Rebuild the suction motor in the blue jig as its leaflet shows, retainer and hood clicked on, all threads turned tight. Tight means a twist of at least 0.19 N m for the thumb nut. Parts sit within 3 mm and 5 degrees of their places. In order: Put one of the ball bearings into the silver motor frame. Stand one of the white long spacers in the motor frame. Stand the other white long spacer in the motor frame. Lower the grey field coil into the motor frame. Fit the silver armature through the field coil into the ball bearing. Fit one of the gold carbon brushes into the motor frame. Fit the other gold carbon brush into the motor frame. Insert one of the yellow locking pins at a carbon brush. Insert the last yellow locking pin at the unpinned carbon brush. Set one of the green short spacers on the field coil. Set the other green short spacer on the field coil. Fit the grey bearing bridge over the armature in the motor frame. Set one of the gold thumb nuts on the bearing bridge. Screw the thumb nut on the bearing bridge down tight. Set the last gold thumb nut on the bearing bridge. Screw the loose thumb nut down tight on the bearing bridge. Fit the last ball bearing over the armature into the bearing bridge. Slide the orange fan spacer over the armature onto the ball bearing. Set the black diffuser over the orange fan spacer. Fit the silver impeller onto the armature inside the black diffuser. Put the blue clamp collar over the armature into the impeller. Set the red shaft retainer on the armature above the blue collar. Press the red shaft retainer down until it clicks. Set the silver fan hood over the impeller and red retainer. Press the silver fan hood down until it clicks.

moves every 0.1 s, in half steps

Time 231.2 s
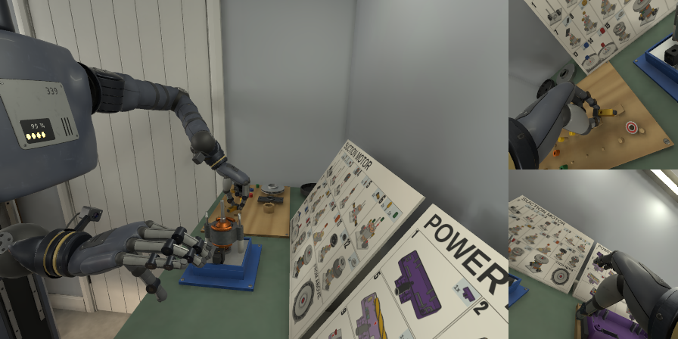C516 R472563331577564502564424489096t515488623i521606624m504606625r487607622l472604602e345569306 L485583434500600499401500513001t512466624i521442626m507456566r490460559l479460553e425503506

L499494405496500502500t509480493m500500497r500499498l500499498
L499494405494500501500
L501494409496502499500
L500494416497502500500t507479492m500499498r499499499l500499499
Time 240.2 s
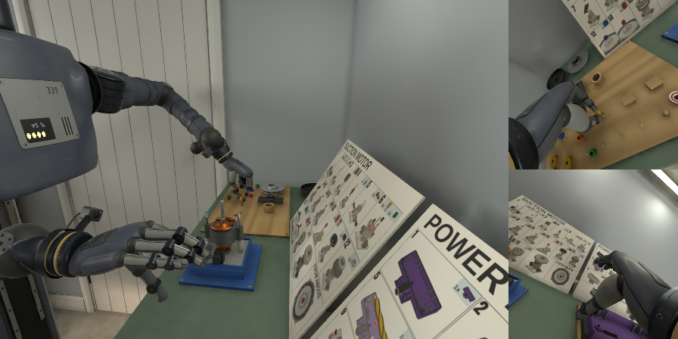C516 R472563331577564502564424489096t515488623i521606624m504606625r487607622l472604602e345568306 L487583459499600500401499514000t515463624i516442625m506456570r490460561l479461556e408497510

L497464446t501493498m500500497r500500497l500499498
L498468419i501507498m500500497r500499498
L496472402t501493498m500500497l500499498
L495476394m500500497r499499499e580520479
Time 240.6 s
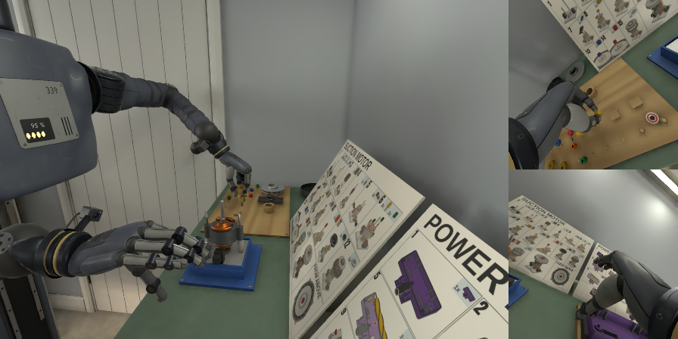C516 R472563331577564502564424489096t515488623i521606624m504606625r487607622l472604602e345568306 L486576444499600500401499514000t515463624i516442625m506456566r490459559l479460553e416500508

L494478391t501492498m500499498r499499498l500499498e595514470
L494478391i501508497m500499498
L491480391m500499498r500499498
L493480393t501491497r500499499
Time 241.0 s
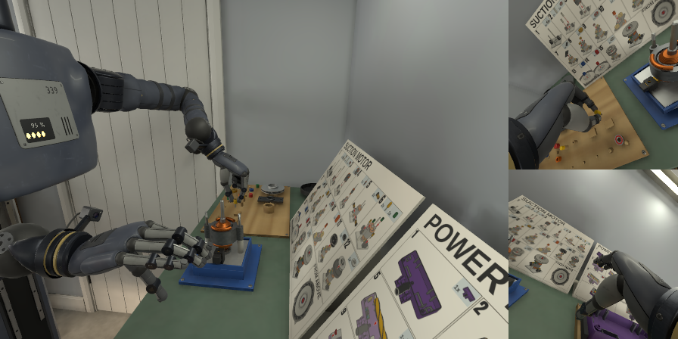C516 R472563331577564502564424489096t515488623i521606624m504606625r487607622l472604602e345568306 L484571421499600500401499514000t515463624i516442625m507455564r490458557l478459552e437504500

L494480391
L495480394e601514417
L494482401e591508411
L495486425
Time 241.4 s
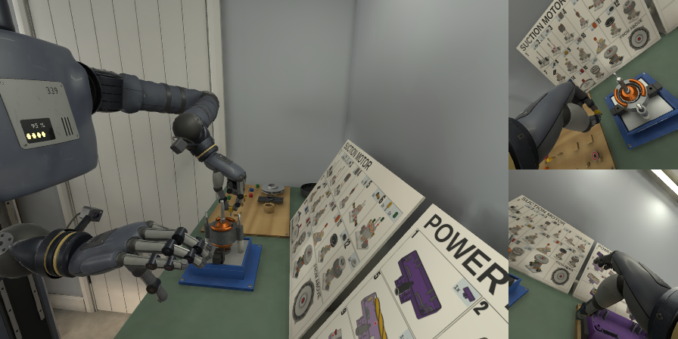C516 R472563331577564502564424489096t515488623i521606624m504606625r487607622l472604602e345569306 L483567399499600500401499514000t515462624i516442625m507455563r490458556l478459551e458507483

L497496449
L499516476
L498530493
L499524502
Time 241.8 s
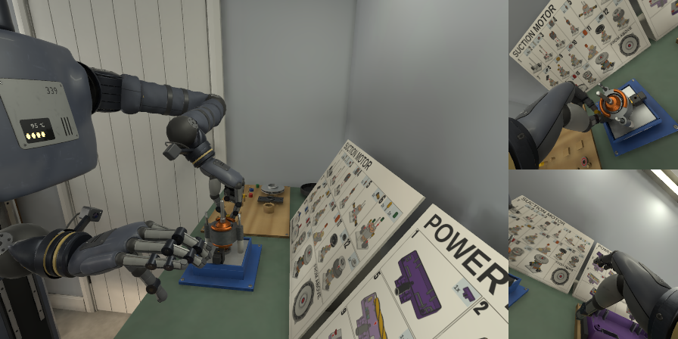C516 R472563331577564502564424489096t515488623i521606624m504606625r487607622l472604602e345569306 L482570392499600500401499514000t515462624i516442625m507455563r490458556l478459551e463510476

hold
hold
hold
L499508502500500497500
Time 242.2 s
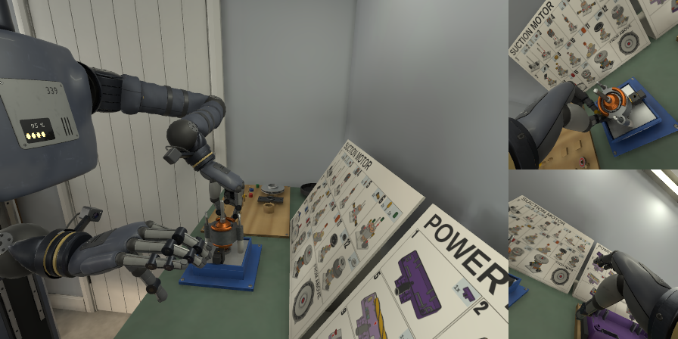C516 R472563331577564502564424489096t515488623i521606624m504606625r487607622l472604602e345569306 L482571392499600500401499514000t515462624i516442625m507455563r490458556l478459551e462511476

L497514500501500496500
L497516500
L500512500501500498500
L500508500
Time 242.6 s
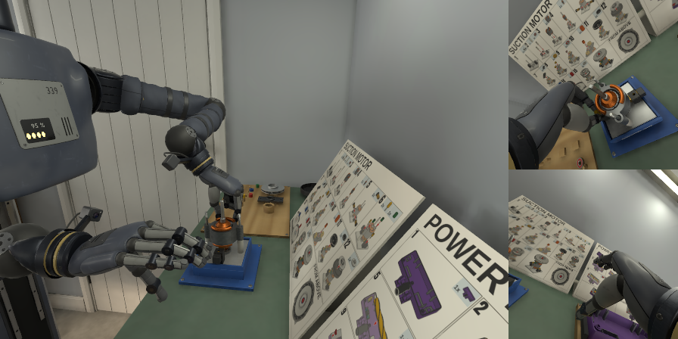C516 R472563331577564502564424489096t515488623i521606624m504606625r487607622l472604602e345569306 L482574392501600501401501514000t515462624i516442625m507455563r490458556l478459551e462513475

hold
hold
hold
L500508500
L500514500
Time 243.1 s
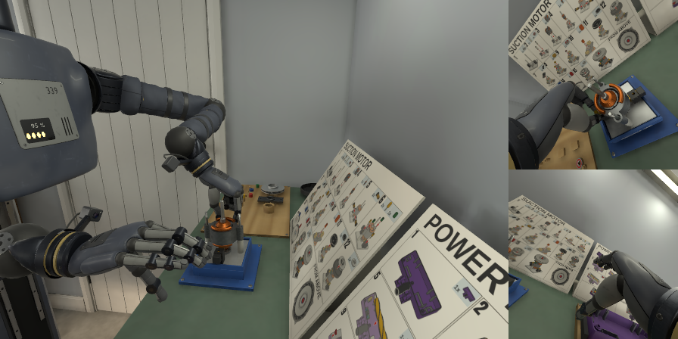C516 R472563331577564502564424489096t515488623i521606624m504606625r487607622l472604602e345569306 L482575392502600501401501514000t515462624i516442625m507455563r490458556l478459551e462514475

L500512500
hold
hold
hold
Lt501496499i501504499
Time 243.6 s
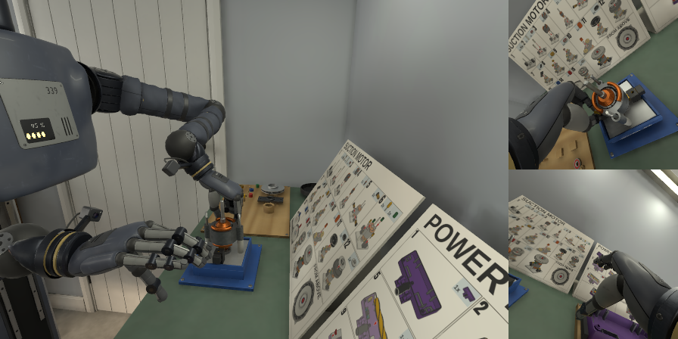C516 R472563331577564502564424489096t515488623i521606624m504606625r487607622l472604602e345569306 L482576392502600501401501514000t515462624i516442625m507455563r490458556l478459551e462515475

Lt499500500i500501500
Lt500502500i500499500
L500500500500502500500t500503500i499497500
Lt500503500i499496500
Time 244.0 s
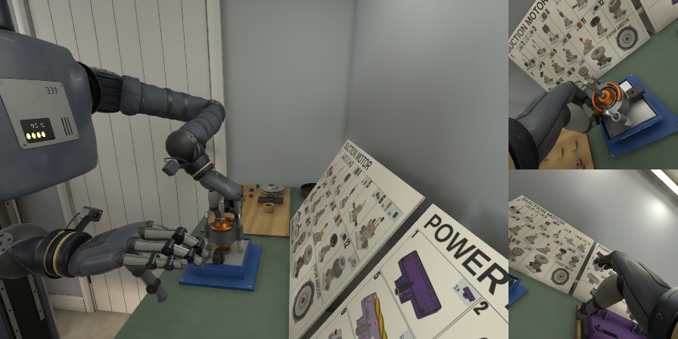C516 R472563331577564502564424489096t515488623i521606624m504606625r487607622l472604602e345569306 L482576392502600501401501515003t515465624i515439625m507455563r490458556l478459551e462515475

L500496500t500509500i499492500m500500502r500501502l500501502
L500482500i500494500m500501506r500501504l500501504
L499470507i500496500m500501504r500501503l500501503e499478507
L501472531500502500500t500503500m500501507r500501506l501502503e480472535
